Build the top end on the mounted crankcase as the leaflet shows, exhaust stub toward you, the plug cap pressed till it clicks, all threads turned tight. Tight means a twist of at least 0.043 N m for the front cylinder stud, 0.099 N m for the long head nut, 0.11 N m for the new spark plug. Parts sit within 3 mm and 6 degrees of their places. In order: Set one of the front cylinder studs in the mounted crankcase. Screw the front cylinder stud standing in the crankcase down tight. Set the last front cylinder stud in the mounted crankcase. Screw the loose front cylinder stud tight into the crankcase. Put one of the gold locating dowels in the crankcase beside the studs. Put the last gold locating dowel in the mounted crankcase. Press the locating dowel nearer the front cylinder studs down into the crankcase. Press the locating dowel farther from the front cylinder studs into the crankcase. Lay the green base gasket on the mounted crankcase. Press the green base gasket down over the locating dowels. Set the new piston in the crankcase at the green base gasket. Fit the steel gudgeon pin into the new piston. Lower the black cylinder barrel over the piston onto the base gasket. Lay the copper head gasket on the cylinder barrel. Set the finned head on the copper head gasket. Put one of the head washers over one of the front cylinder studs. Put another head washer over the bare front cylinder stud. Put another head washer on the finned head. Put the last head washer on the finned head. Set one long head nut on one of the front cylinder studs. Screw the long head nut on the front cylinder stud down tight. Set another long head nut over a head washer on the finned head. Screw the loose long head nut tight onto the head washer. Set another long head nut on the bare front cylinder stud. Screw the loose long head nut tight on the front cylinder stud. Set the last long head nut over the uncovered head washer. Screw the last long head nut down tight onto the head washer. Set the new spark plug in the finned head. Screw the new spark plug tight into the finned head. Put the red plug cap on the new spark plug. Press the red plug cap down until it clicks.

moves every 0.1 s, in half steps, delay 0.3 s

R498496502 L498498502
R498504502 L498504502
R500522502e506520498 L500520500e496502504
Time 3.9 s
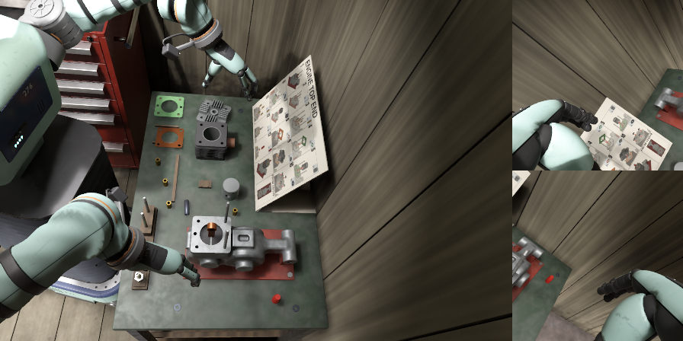C558 R482663298500600500598500479081t513490603i518589604m503590605e401632258 L504642390500600500402500521081t513510603i518411604m503410605e465624464

R502540500e510538496 L502540500e496508506
R502548500500500502500e510546494 L502548502500500502500e500522506
R500544500e508544494 L500546500e502526504
R496540502e508548492 L498540502e504530504
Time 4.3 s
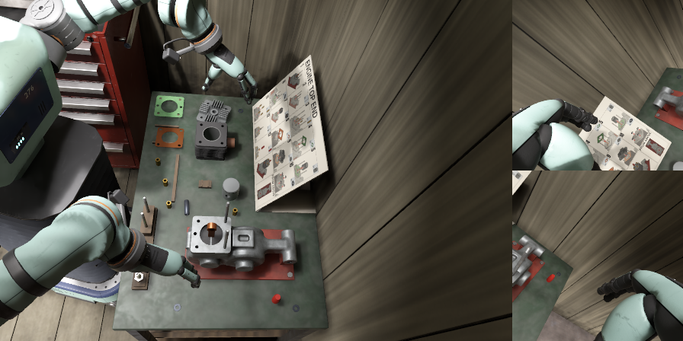C558 R483669298500600500598500479081t513490603i518589604m503590605e402637257 L504648390500600501402500521081t513510603i518411604m503410605e465625465

R494524504500500498500e506544494 L494524504500500498500e502524502
R492504502e504528496 L490504504e498510502
Le498502500
R496492502 L494492502
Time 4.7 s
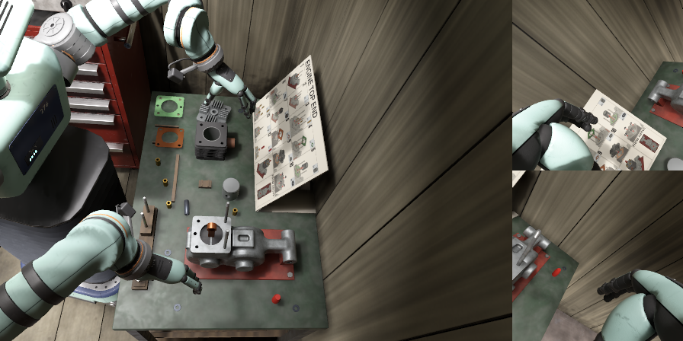C558 R483678298499600500598501479081t513490603i518589604m503590605e403646256 L505658390499600500402499521081t513510603i518411604m503410605e465630467

hold
hold
hold
R500500504
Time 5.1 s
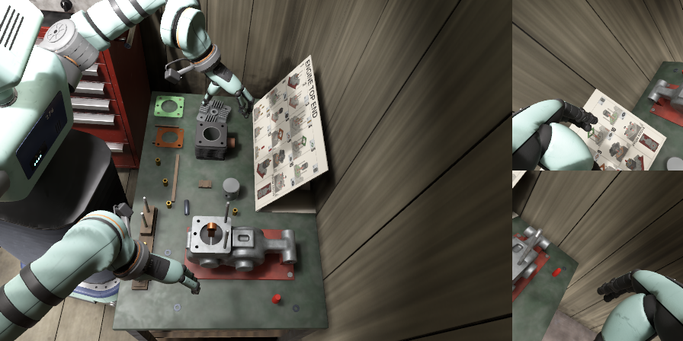C558 R482677298500600500598500478081t513490603i518589604m503590605e403648256 L503657390500600500402500521081t513510603i518411604m503410605e464630467

R498498510504498500500
R495498518510498500500
R495500528518498501500e504500502
R495500540526496503500e506502502
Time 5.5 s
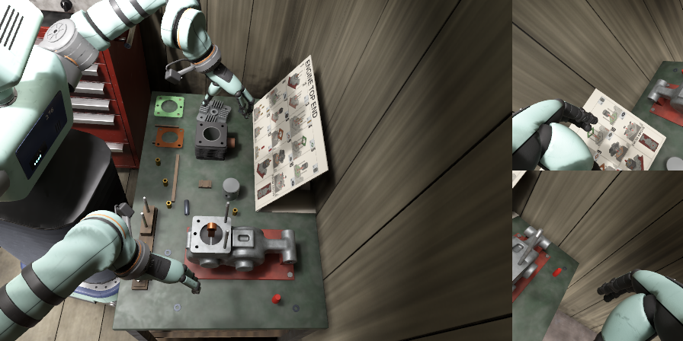C558 R483678299499600501598501479081t513490603i518589604m503590605e403648256 L504657390499600500402499521081t513510603i518411604m503410605e464630467

R492498552534496505500e504504500
R492496562540496507500e508508500
R490490570548498508500e508510500
R485480580556500510500e508510500
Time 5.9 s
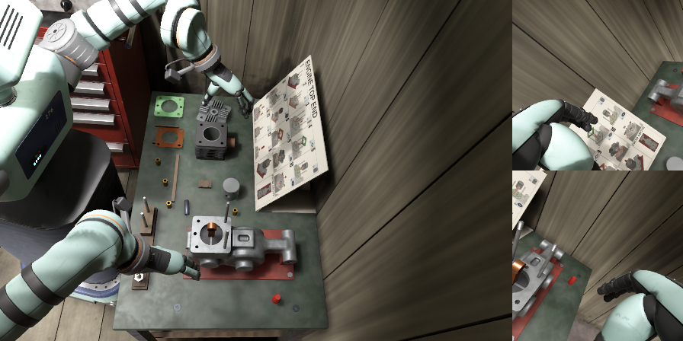C558 R481678308497598520598507482081t513490603i518589604m503590605e404648256 L504657390499600500402499521081t513510603i518411604m503410605e464630467

R483468586564500514500e506506500
R483454588571504518500e510512500
R485440584579508523500e508514500
R488424578585510529500e508514500
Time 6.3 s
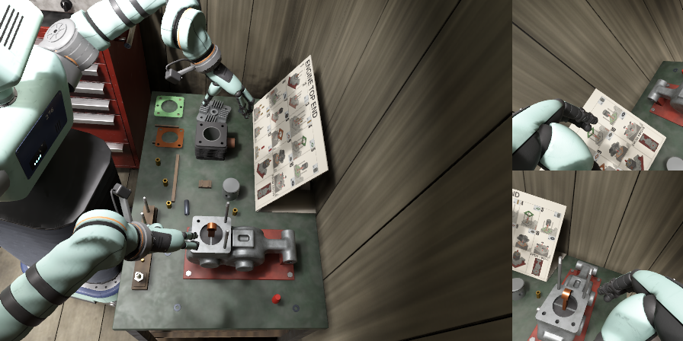C558 R479674326489581557597521489081t513490603i518589604m503590605e405649256 L504657390499600500402499521081t513510603i518411604m503410605e464630467

R492408568591512535500e512514498
R500396552597516541500e510518498
R511390530600520549500e510516500
R526390509602524557500e510516500
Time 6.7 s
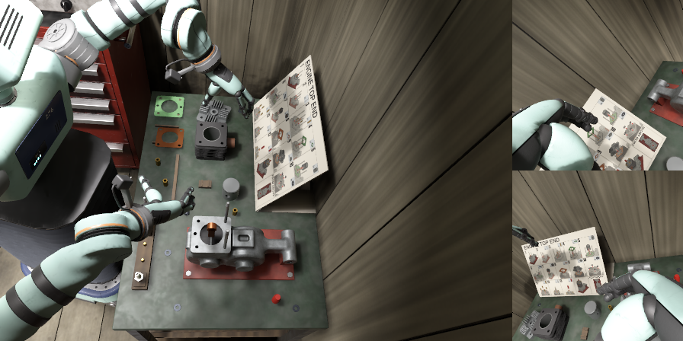C558 R476656344483529594589545502081t513490603i518589604m503590605e407652256 L504657390499600500402499521081t513510603i518411604m503410605e464630467

R540394485604526563500e508520498
R553410462604524571500e512522500
R566432442604524577500e512524500
R572460428601526581500
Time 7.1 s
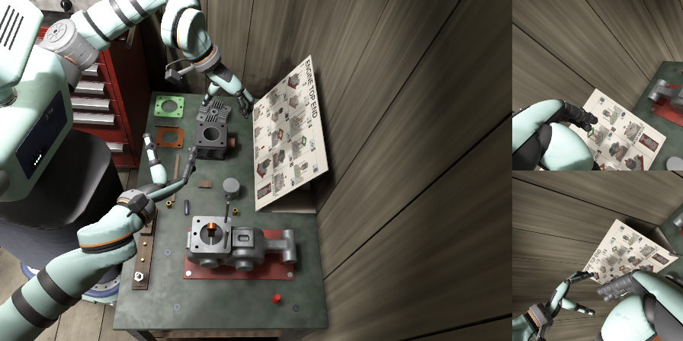C558 R482631346505453588568566532081t513490603i518589604m503590605e408654256 L504657390499600500402499521081t513510603i518411604m503410605e464630467

R575490420599528585500
R566512422591530583500e510514502
R548520429578534574500e512510504
R526524441564536570500e512508504
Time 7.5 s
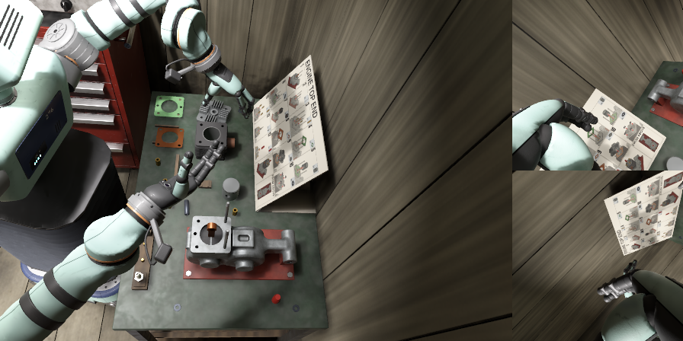C558 R500621329558425530537558572081t513490603i518589604m503590605e410658256 L504657390499600500402499521081t513510603i518411604m503410605e464630467

R510536448560532574500e510502504
R499556454568524580500e508500504
R491572464577520582500e506504502
R481576477579516583500e502504500
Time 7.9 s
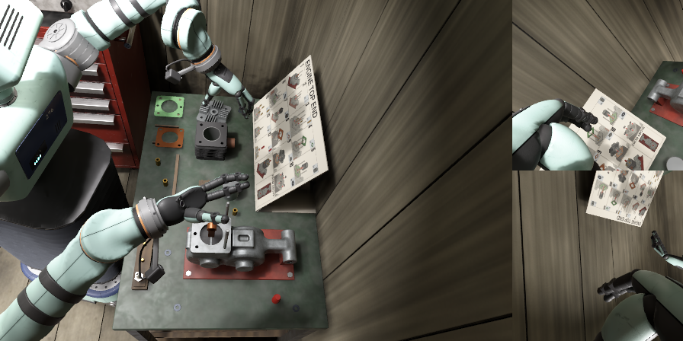C558 R509629314592466480532534589081t513490603i518589604m503590605e411659256 L504657390499600500402499521081t513510603i518411604m503410605e464630467

R466570491576514578500e502508500
R454558503568512574500e500504500
R448548510562510572500e502506500
R443536516554508568500e506506502
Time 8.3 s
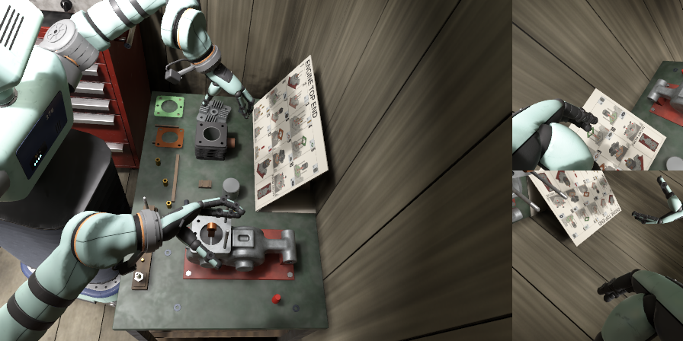C558 R505647308587540470533499594081t513490603i518589604m503590605e410660256 L504657390499600500402499521081t513510603i518411604m503410605e464630467

R443526518546506561500e506506502
R443514518538504553500e502506500
R445508518533502547500e500502500
R451500516527500543500e506504502
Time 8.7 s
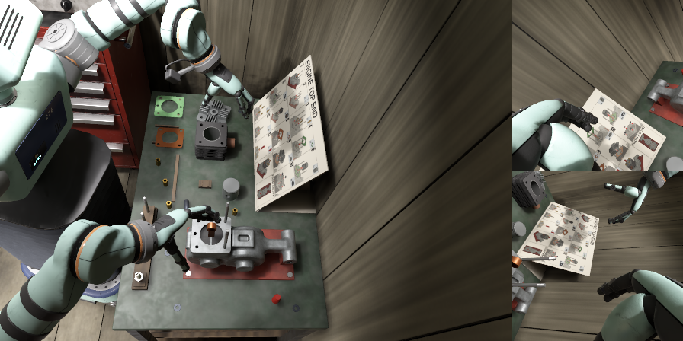C558 R492658311553585492545480587081t513490603i518589604m503590605e410661256 L504657390499600500402499521081t513510603i518411604m503410605e464630467

R458496513521500537500e506504502
R466496511517500529500e506504502
R474494507513500520500e502504500
R482496505508500514500e502504500
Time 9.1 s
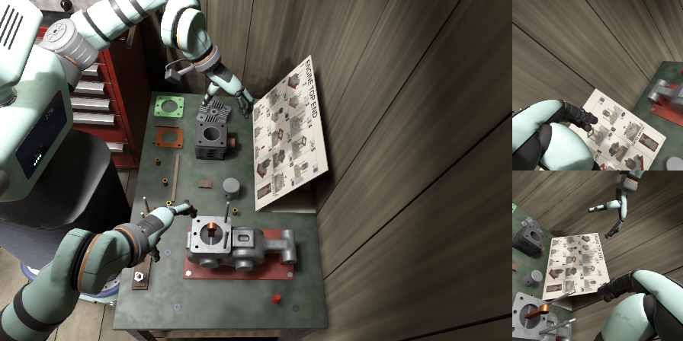C558 R480660315523597510553479582081t513490603i518589604m503590605e410661256 L504657390499600500402499521081t513510603i518411604m503410605e464630467

R490496504
R494496504502498502500
hold
hold
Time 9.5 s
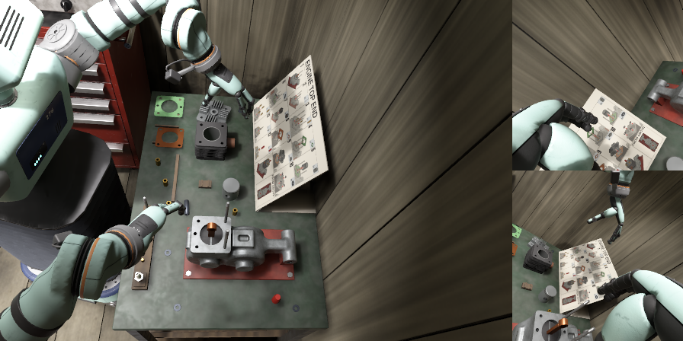C558 R476659316512598517556479581081t513490603i518589604m503590605e409661255 L504657390499600500402499521081t513510603i518411604m503410605e464630467

hold
hold
R498496502
R496494502
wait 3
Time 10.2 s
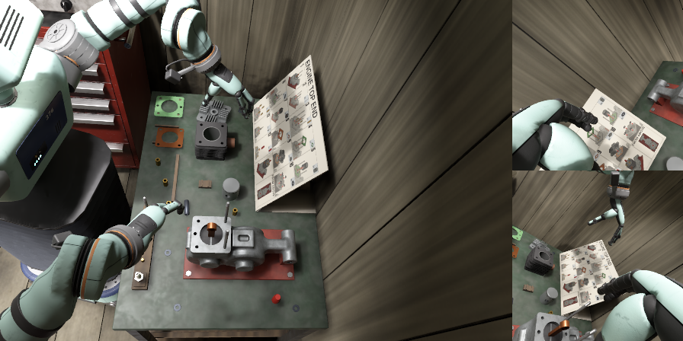C558 R476659316511598518555479581081t513490603i518589604m503590605e409661255 L504657390499600500402499521081t513510603i518411604m503410605e464630467

B501495503
B502484510
B503471519
R497500488 B505459527
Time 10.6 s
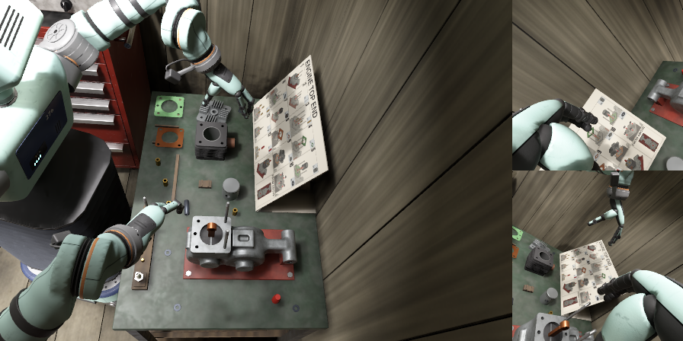C558 R476659316511598517555479581081t513490603i518589604m503590605e410661255 L504657391499600500402499521081t513510603i518411604m503410605e464630466

B507449532
B508443536
B508441538
B508441538
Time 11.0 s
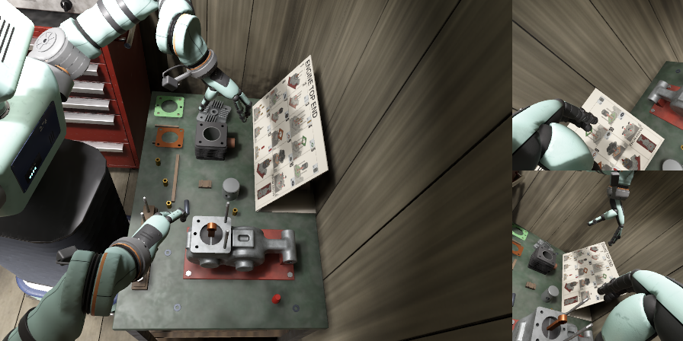C558 R479659307510598518549479585081t513490603i518589604m503590605e418662241 L501657384499600500401499514081t513510603i518411604m503410605e457630456

B508446535
B507454530
B505464523
B503477515
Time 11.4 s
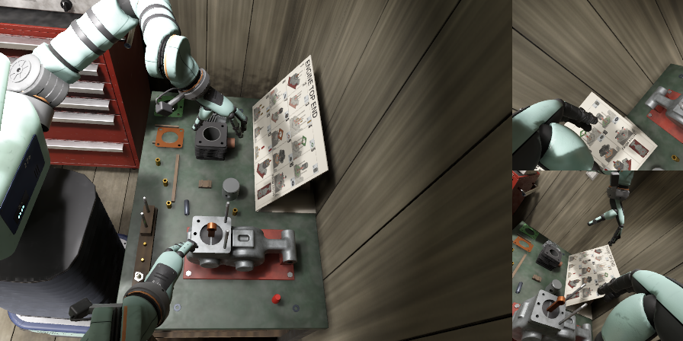C558 R487659294508598520539479590081t513490603i518589604m503590605e433661222 L500657372499600501400499502081t513510603i518411604m503410605e446630440

hold
hold
hold
hold
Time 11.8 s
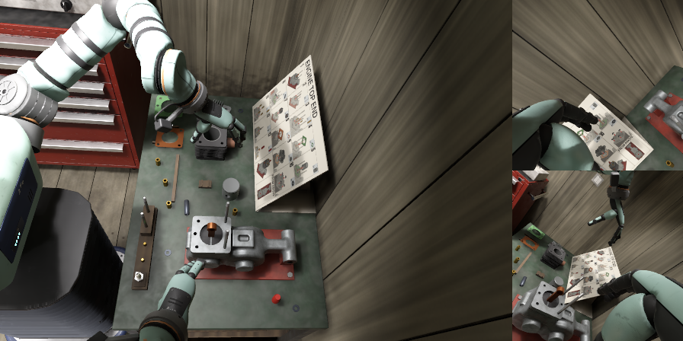C558 R490659288507598520534479592081t513490603i518589604m503590605e441661215 L500657367499600501400499497081t513510603i518411604m503410605e442630433

hold
hold
hold
hold
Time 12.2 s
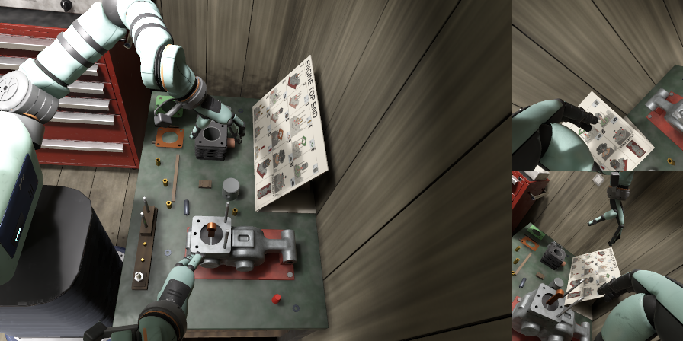C558 R490659290507598520534479592081t513490603i518589604m503590605e440661215 L499657369499600500400499497081t513510603i518411604m503410605e443630433

hold
hold
R498518501 L489512511497524495500
R498540499 L480526519494548492500
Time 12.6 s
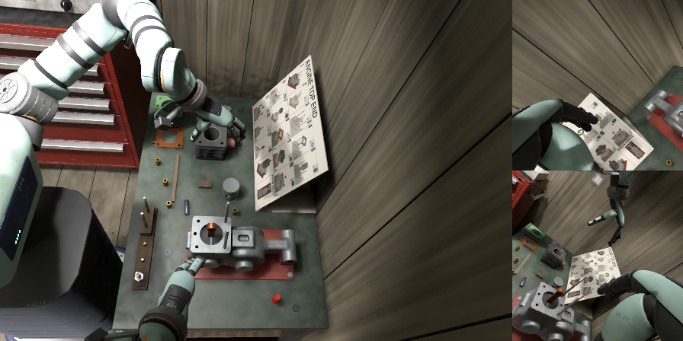C558 R490659290507598520534479592081t513490603i518589604m503590605e440661215 L499657368499600500400499497081t513510603i518411604m503410605e443630433

R498554501 L477532529494560490500
R497560503 L474534532493566490500
R497554503 L472536532493568490500
R498540501 L475536530493568490500
